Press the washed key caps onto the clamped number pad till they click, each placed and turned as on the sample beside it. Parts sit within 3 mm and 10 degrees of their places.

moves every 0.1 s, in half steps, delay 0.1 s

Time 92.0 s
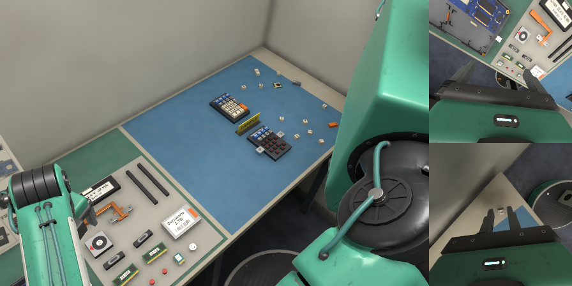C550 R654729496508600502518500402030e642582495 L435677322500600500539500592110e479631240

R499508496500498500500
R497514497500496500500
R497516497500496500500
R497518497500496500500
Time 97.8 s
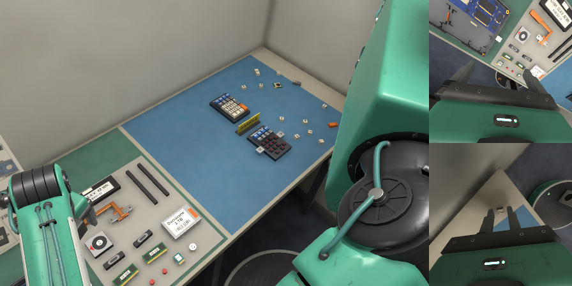C550 R652731496508600502518500402030e641584496 L435677322500600500539500592110e479631240

hold
hold
hold
R501508497500498500500
R501520497
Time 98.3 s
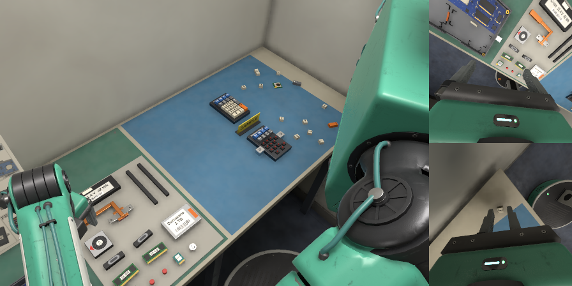C550 R652729496508600502518500402030e641582496 L435677322500600500539500592110e479631240

R504524499500496500500
R504522499
R503516497
R503510497
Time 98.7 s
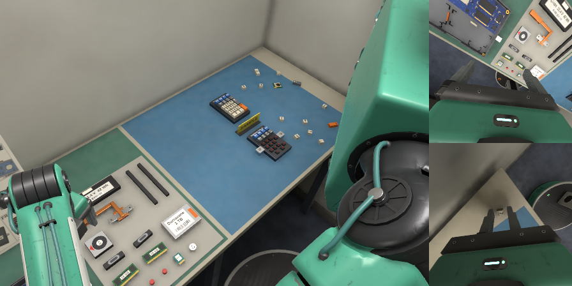C550 R652734496508600502521500402030e642587495 L435677322500600500539500592110e479631240

hold
hold
hold
R504498499500500500470
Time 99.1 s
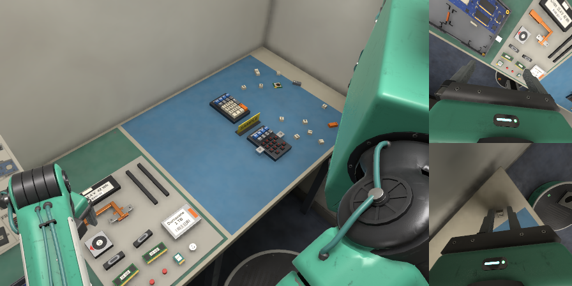C550 R652736496508600502521500402030e642589495 L435677322500600500539500592110e479631240

hold
hold
hold
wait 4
R501482497
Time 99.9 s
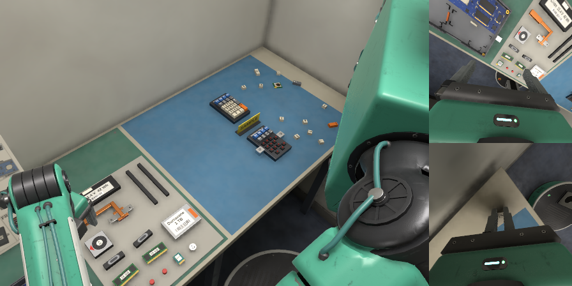C550 R652736496508600502521500402014e642589495 L435677322500600500539500592110e479631240

R501464496
R491444492
R479434486
R458440474
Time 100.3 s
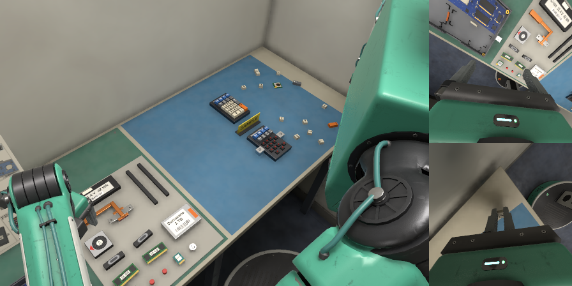C550 R651728495508600502521500402014e641582496 L435677322500600500539500592110e479631240

R437456462500506500500
R415476454500524500500
R398492447500546500500
R391500443501570502500
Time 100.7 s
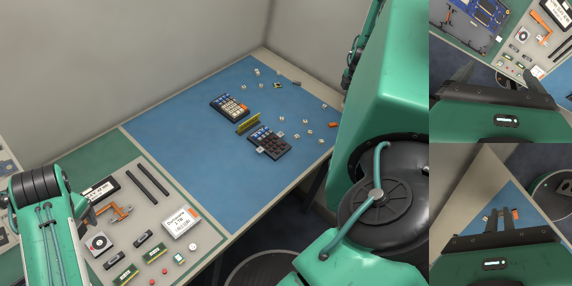C550 R635720487509600501509500400014e633573498 L435677322500600500539500592110e479631240

R390500442501586502500
R390500442501594502500
R390500442500594500500
R390498442500594500500
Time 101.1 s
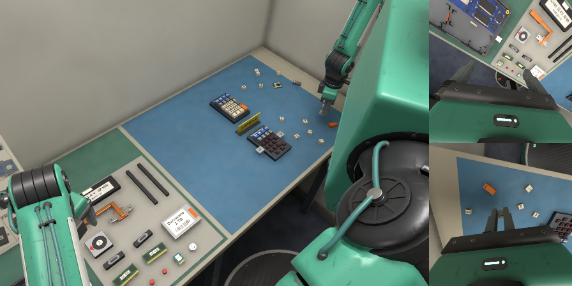C550 R612720475508600496448500415014e633578498 L435677322500600500539500592110e479631240

R389498440501594502500
R389500440501594502500
R390500442500596500500
R388500440500596500500
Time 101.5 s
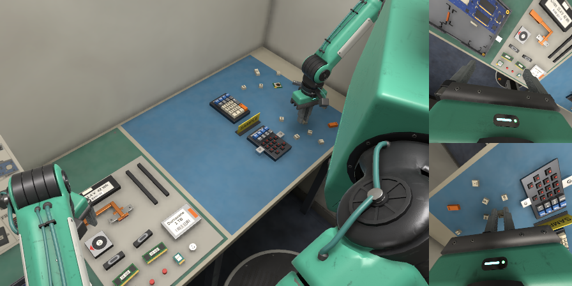C550 R588720462503600492405500468014e642594495 L435677322500600500539500592110e479631240

R389500440501594502500
R395504442501594502500e510656434
R403508448500594500500e496654425
R423518458500582500500
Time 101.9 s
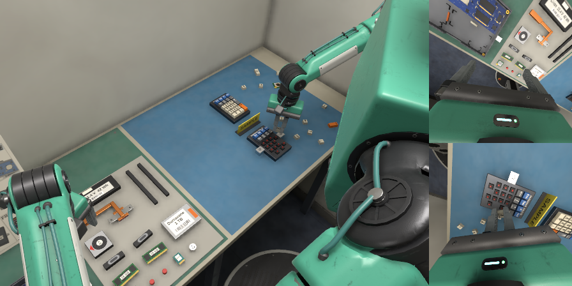C550 R565721450497600492407500538014e648625484 L435677322500600500539500592110e479631240

R445528468500568500500
R470526480501542502500
R489518491501518502500
R497510499500506500500
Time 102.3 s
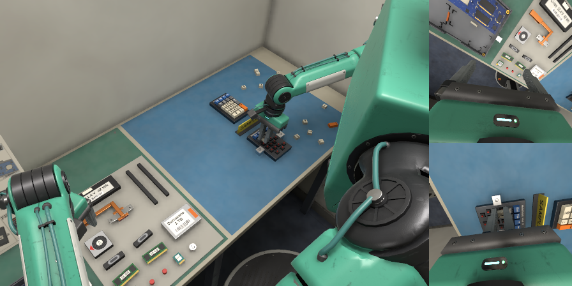C550 R555726445494600494431500572014e645647471 L435677321500600500539500592110e479631240

hold
hold
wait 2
R504500499
R504504501
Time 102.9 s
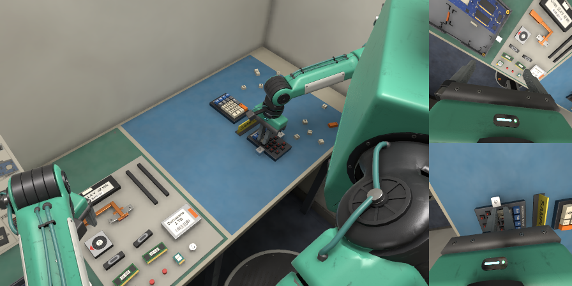C550 R554727445494600494432500573014e645648470 L435677321500600500539500592110e479631240

R504508501
R502512499
R501510497
R501506497500500500510
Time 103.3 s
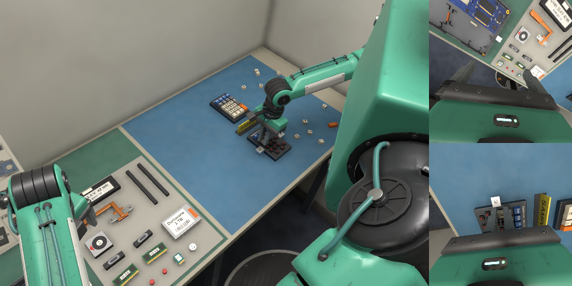C550 R555729445494600494432500573014e645648469 L435677321500600500539500592110e479631240

R502502499500500500508
hold
hold
hold
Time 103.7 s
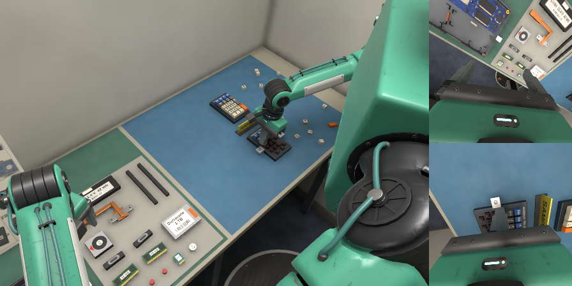C550 R555729445494600494432500573000e645649469 L435677321500600500539500592110e479631240

hold
hold
hold
hold
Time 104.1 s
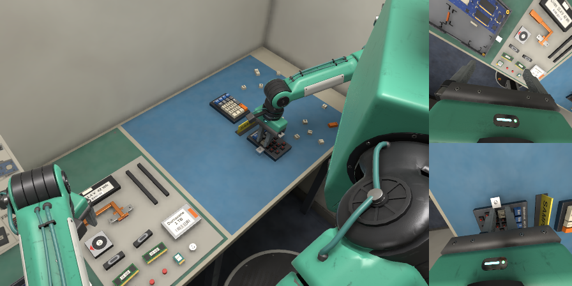C550 R555730445494600494432500573022e645649469 L435677321500600500539500592110e479631240

hold
R502492499
R502488499501500502478
R502490499
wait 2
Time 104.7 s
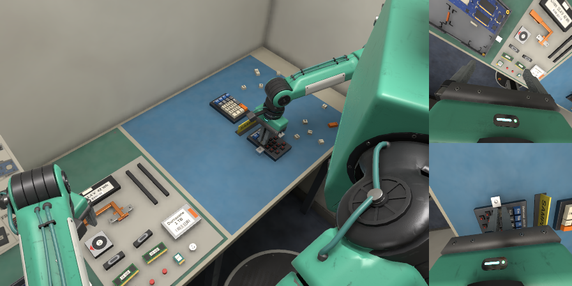C550 R555728445493600494432500573000e645648470 L435677321500600500539500592110e479631240

hold
R500504500
R502510499
R501516497
R501518497
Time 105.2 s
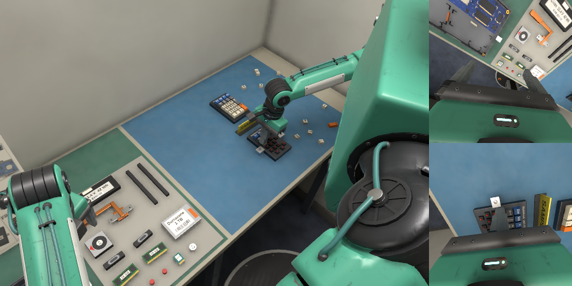C550 R555729445493600494432500573000e645648469 L435677321500600500539500592110e479631240

R501524497
R501530497
hold
hold
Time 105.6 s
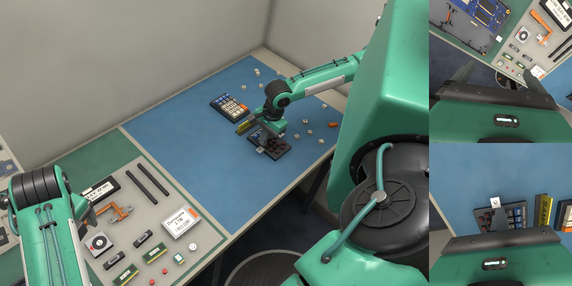C550 R555730445493600495432499573000e644649469 L436677321500600500539500592110e479631240

R501530497
hold
R501528497498500501500
R501512497
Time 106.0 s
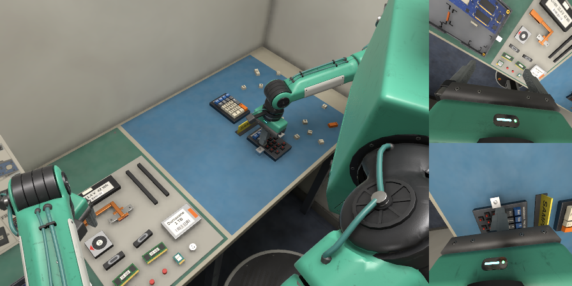C550 R555730445494600495432499573000e644649469 L436677321500600500539500592110e479631241

R502494499
R504484499497504503500
R508478504499512503500
R523472513498536501500e532484494
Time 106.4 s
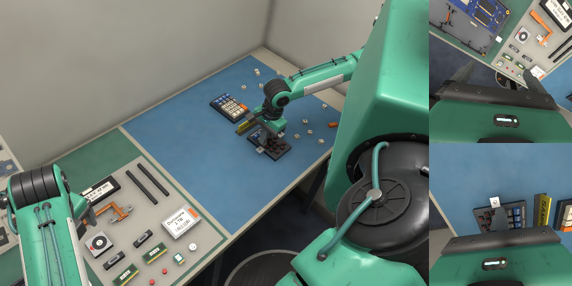C550 R555729445494600495432500574000e645648470 L435678322500600500539500592110e479632240

R540468527500564500530e552476485
R561472543500588500500e572468474
R576480559500604500500e585468457
R588492568500610500500e591476436
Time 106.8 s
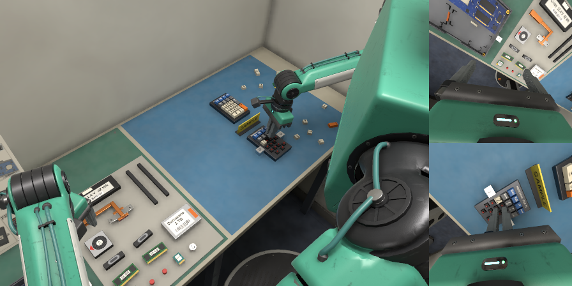C550 R562723451492600497469500595019e655643467 L435677321500600500539500592110e479631240

R593498570500612500500e584488417
R596500574502614499500e573502402
R595500572502614499500e557516393
R592506569501614497500
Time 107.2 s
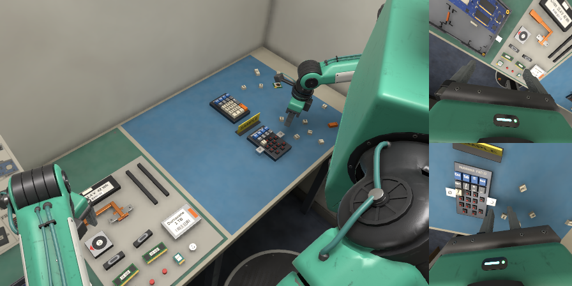C550 R581721466492600504549501587030e674639451 L435677321500600500539500592110e479631240

R584512563499610498500
R565526550500598500500
R547538535502580499500
R525536519502548499500
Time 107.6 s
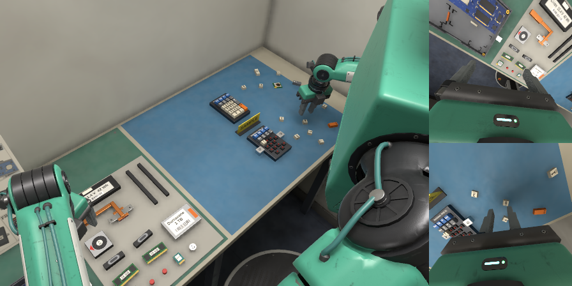C550 R599724480497600508596500526030e678647430 L435677321500600500539500592110e479631240

R511524507500522500500
R503510501
R502504499
hold
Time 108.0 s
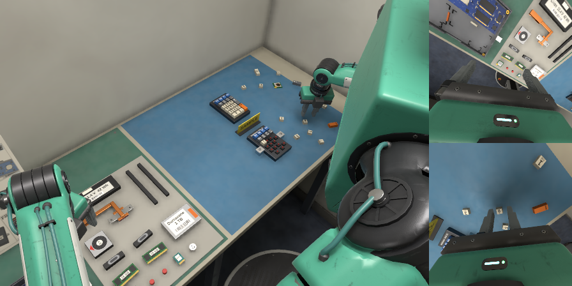C550 R602729482499600509600500503030e676652424 L435677322500600500539500592110e479631240

hold
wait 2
R500498500
R498500501
hold
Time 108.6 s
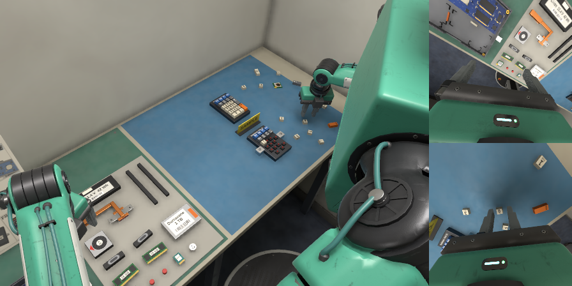C550 R602729483499600509600500503030e676652424 L435677321500600500539500592110e479631240

hold
R502498499
hold
R502504499
R500514500
R499522498500498500500
